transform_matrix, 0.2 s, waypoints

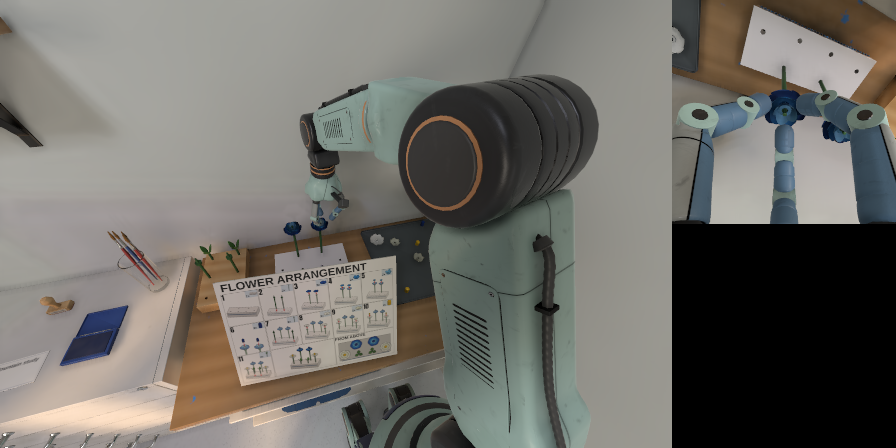R 503 88 1055, 1 1 -100, 22 98 2, 25, tips 0 -21 146, 18 10 146, -17 10 146. Base. Camera 50 187 1509, 66 -20 -72, -28 -96 0
matrix: -0.975 0.220 0.012 0.503 0.220 0.975 0.014 0.088 -0.008 0.016 -1.000 1.055; gripper: 0.025; thumb: 0.000 -0.021 0.146; index: 0.018 0.010 0.146; middle: -0.017 0.010 0.146
base: 0.000 0.000 0.000

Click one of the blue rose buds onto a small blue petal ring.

matrix: -0.943 0.333 0.005 0.486 0.333 0.943 0.005 0.041 -0.003 0.007 -1.000 1.032; gripper: 0.023; index: 0.017 0.010 0.145; middle: -0.016 0.010 0.145
